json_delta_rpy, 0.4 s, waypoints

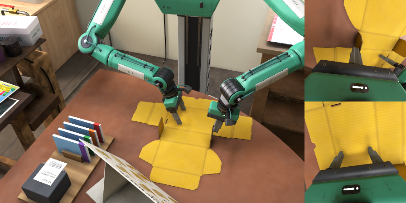R 446 50 17, 0 35 -94, 100 1 0, 79. L 541 216 65, 1 -21 -98, 1 -98 21, 0. Base. Camera 1429 284 1011, -70 -26 -67, -29 95 -7

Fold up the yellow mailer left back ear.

{"right": {"position": {"x": -0.6, "y": -0.6, "z": -11.8}, "rotation": {"roll": -0.3, "pitch": 0.0, "yaw": 0.3}, "grip": 0.73}, "left": {"position": {"x": 1.4, "y": -41.9, "z": -22.5}, "rotation": {"roll": 12.2, "pitch": 0.0, "yaw": -0.2}}, "base": {"forward": 0.0, "left": 0.1, "turn_left": 0.0}}
